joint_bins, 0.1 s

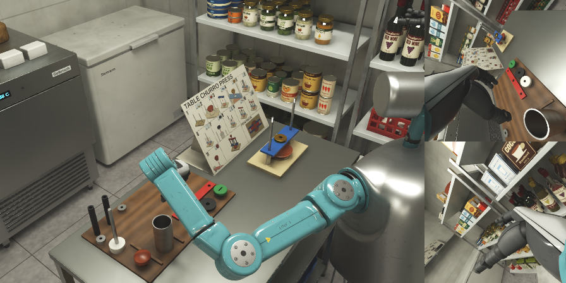R joints 93 42 -7 126 34 -107 119, 500 -316 547, 86 50 3, 50 -86 -2, 96, tips 15 -12 123, 21 106 124, 4 106 125. L joints 130 106 -88 90 113 -88 -69, 380 579 208, 27 15 -95, -60 80 -4, 72, tips 15 -3 124, 24 -90 125, 6 -90 125. Torso joints 210. Base. Camera -438 817 991, 74 -33 -59, -41 -91 0

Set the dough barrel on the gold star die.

128 128 128 128 128 128 128 255 128 128 128 128 128 128 128 128 128 126 131 123 118 131 129 113 190 128 128 128 128 128 128 128 128 128 128 128 128 128
